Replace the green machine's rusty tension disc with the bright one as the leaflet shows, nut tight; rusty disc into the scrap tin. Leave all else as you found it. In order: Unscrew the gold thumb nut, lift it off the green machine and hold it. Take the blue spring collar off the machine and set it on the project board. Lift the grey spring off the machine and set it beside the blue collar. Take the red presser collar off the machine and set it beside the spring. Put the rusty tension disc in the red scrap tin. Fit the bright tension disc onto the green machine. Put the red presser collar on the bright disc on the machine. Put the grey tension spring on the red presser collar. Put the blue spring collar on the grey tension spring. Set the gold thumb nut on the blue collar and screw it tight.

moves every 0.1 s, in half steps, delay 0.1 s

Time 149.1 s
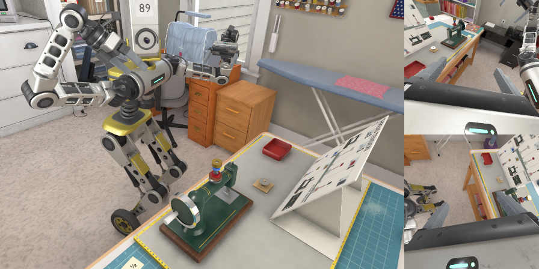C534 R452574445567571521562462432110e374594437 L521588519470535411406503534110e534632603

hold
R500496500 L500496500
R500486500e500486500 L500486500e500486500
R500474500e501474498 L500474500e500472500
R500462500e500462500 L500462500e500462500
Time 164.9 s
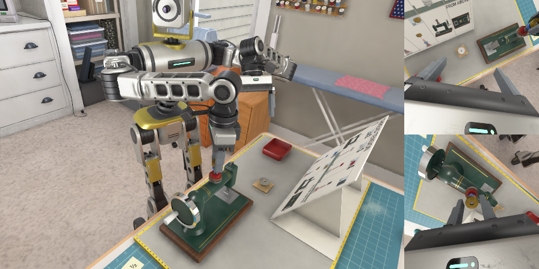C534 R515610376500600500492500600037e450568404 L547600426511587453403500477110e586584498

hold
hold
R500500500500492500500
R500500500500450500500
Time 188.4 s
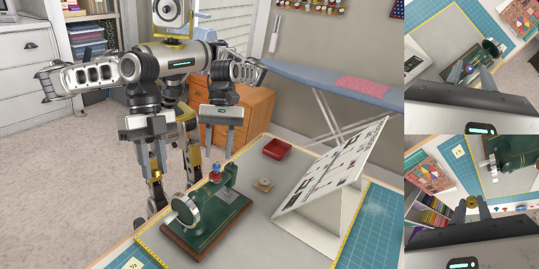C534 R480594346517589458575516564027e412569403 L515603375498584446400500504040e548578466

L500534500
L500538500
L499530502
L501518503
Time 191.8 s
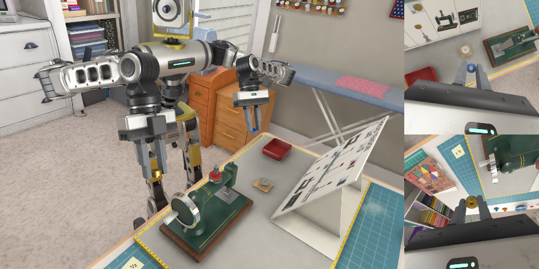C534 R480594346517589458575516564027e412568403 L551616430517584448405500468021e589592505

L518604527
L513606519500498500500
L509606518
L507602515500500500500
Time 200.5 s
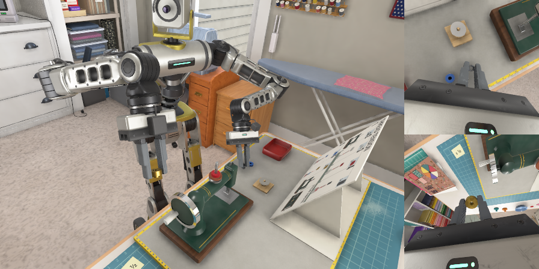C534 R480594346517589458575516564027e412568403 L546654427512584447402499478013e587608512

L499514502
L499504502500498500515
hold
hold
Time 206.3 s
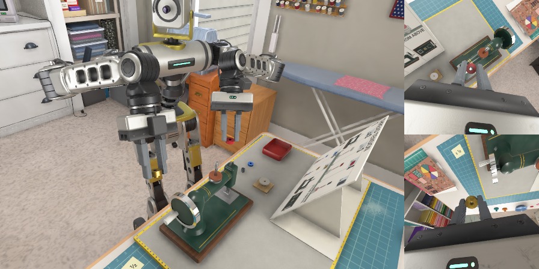C534 R480594346517589458575516564027e412568403 L526602394503583445400500495023e568577478

L537556570502490501500
L529576557502492501500
L521588543
L515594530502498501500
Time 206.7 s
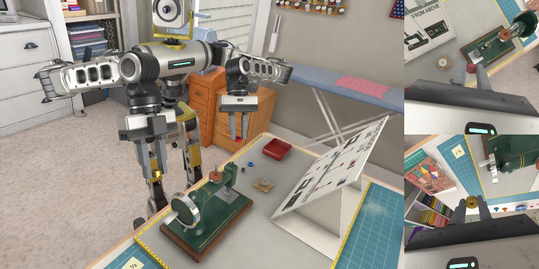C534 R480594346517589458575516564027e412568403 L534613410506583445401500488023e580585489

L510598520
L506598513
L505598510
L506596508
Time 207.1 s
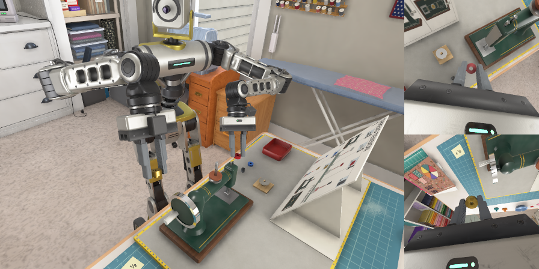C534 R480594346517589458575516564027e412568403 L536634415507584446401499487023e583596496

L504590508
L502570507
L502548505
L501532503
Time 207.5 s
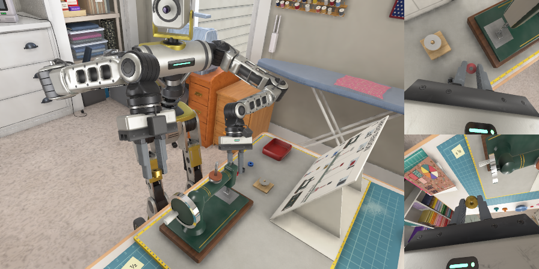C534 R480594346517589458575516564027e412568403 L537653416507584446401499487023e582606500

L502522501
hold
L500502500501500498515
hold
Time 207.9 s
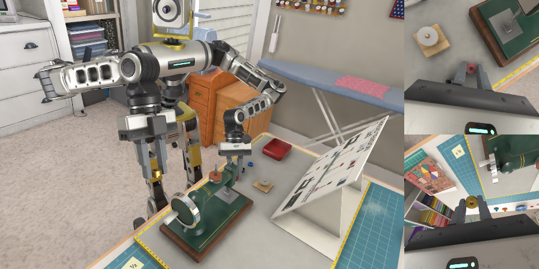C534 R480594346517589458575516564027e412568403 L538658417507584446401499487023e581608501

hold
hold
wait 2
L500480500
L498456499499500502503e510474497
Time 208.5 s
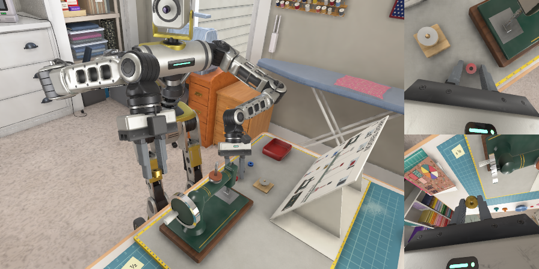C534 R480594346517589458575516564027e412568403 L538658417507584446401500487038e581608500

L499432497500502500500
L498414495500506500504
L494404492500508500500
L495402490500508500504
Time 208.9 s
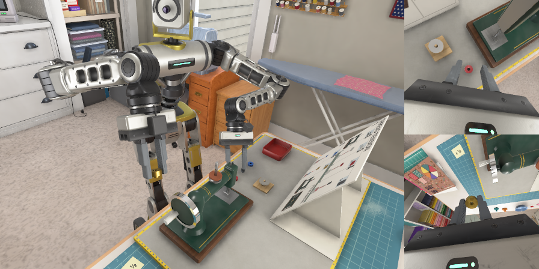C534 R480594346517589458575516564027e412568403 L537644416506584446401500489043e583601499

L493400489500508500500
L493402489500510500503
L491404484500510500500
L487406476500508500504
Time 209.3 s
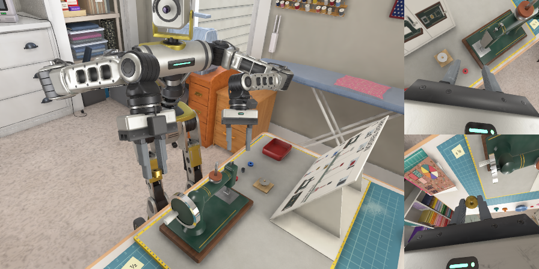C534 R480594346517589458575516564027e412568403 L536622414502584445400500496050e583591495

L479412463500508500500
L473422449500508500500
L466444433500506500500
L460466421
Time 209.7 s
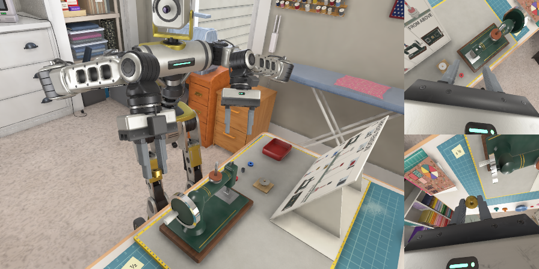C534 R480594346517589458575516564027e412568403 L531603406499584446400500502054e578580487

L455488415
L454502412
L456508413
L460512419498500499500
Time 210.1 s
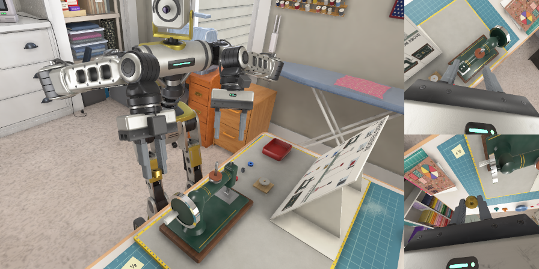C534 R480594346517589458575516564027e412568403 L522599388498584446400500504054e562575473

L473518444
L486522472
L498516489
hold
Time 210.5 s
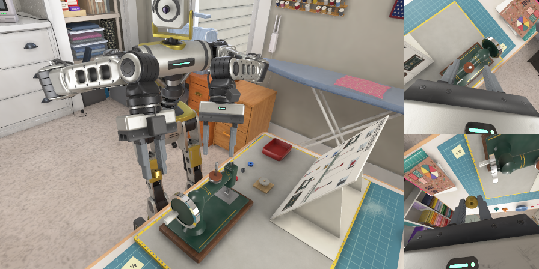C534 R480594346517589458575516564027e412568403 L515602376498584446400500504054e549575467

hold
hold
hold
L500520500
L500540500
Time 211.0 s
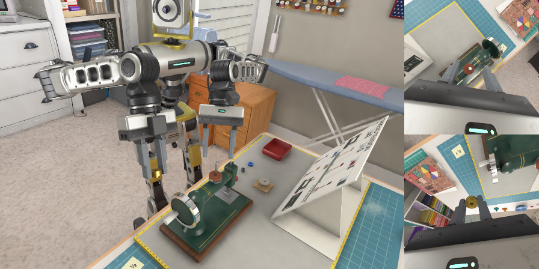C534 R480594346517589458575516564027e412568403 L515603375498584446400500504054e549575467

L500552500
L500556500
L500550500
L500540500
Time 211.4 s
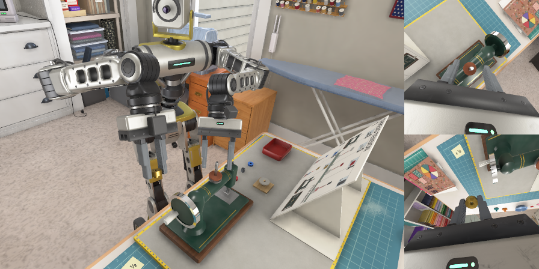C534 R480594346517589458575516564027e412568403 L515613375498584446400500504054e551581467

L500522500
L500506500
hold
L500500500500500500477
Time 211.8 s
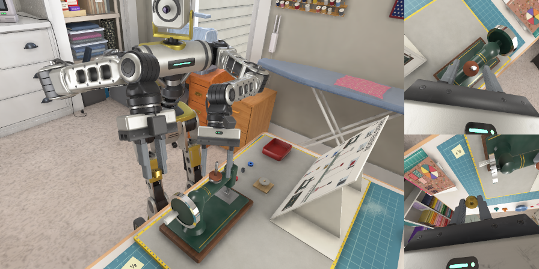C534 R480594346517589458575516564027e412568403 L515619375498584446400500504054e551584467

hold
hold
hold
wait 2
L500478500
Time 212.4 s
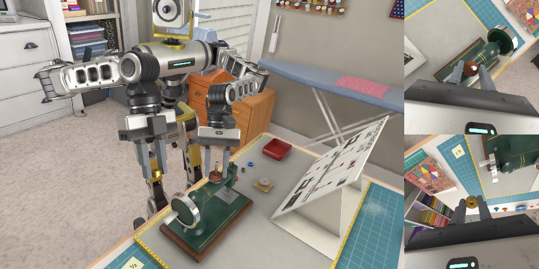C534 R480594346517589458575516564027e412568403 L515619375498584446400500504035e551584467

L500456500
L499436502
L502428505
L519438524500494500500
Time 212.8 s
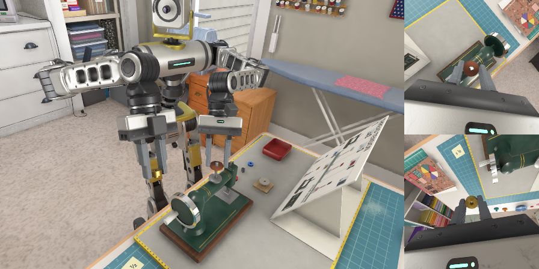C534 R480594346517589458575516564027e412568403 L515608375498584446400500504035e550579467

L538458545500486500500
L554480565500482500500
L565498577500478500500
L567506582502476501500
